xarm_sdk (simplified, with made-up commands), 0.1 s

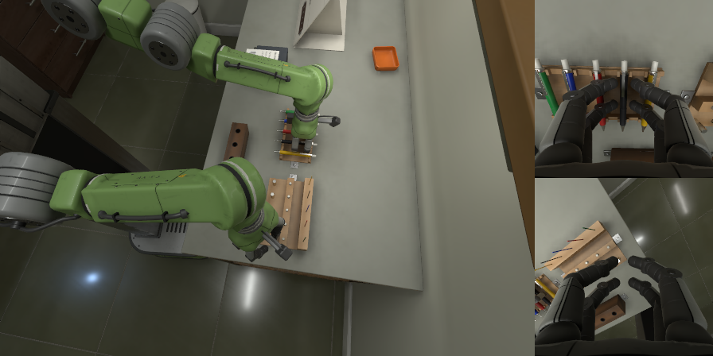R 520 -218 162, 11 -8 -99, -62 -79 0, 12, tips 18 -15 146, 18 14 147, -18 14 147, -18 -14 147. L 612 100 27, 0 0 -100, -9 -100 0, 17, tips 18 17 147, 18 -16 146, -18 -16 146, -18 16 146. Base. Camera 561 -295 716, -7 37 -93, 100 6 -5
right.set_servo_cartesian([519.6, -218.3, 162.4, -179.7, -7.9, -38.2])
right.set_gripper_position(84)
right.move_thumb(18.4, -14.6, 146.1)
right.move_index(18.4, 13.8, 146.6)
right.move_middle(-18.4, 14.0, 146.8)
right.move_ring(-18.4, -14.0, 146.8)
left.set_servo_cartesian([612.3, 99.8, 27.2, -179.9, 0.0, -5.4])
left.set_gripper_position(114)
left.move_thumb(18.4, 16.6, 146.5)
left.move_index(18.4, -16.3, 146.1)
left.move_middle(-18.4, -16.4, 146.1)
left.move_ring(-18.4, 16.4, 146.1)
base.move(0.0, 0.0, 0.0)

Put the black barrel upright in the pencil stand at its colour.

right.set_servo_cartesian([519.4, -218.2, 162.3, -179.7, -7.9, -38.2])
right.set_gripper_position(85)
right.move_thumb(18.4, -14.5, 146.1)
right.move_index(18.4, 14.2, 146.9)
right.move_middle(-18.4, 13.7, 146.9)
right.move_ring(-18.4, -13.7, 146.9)
left.set_servo_cartesian([612.1, 99.6, 27.3, -179.9, 0.0, -5.4])
left.set_gripper_position(77)
left.move_thumb(18.4, 11.6, 146.5)
left.move_index(18.4, -12.3, 146.1)
left.move_middle(-18.4, -12.4, 146.1)
left.move_ring(-18.4, 12.4, 146.1)
base.move(0.1, 0.1, 0.0)
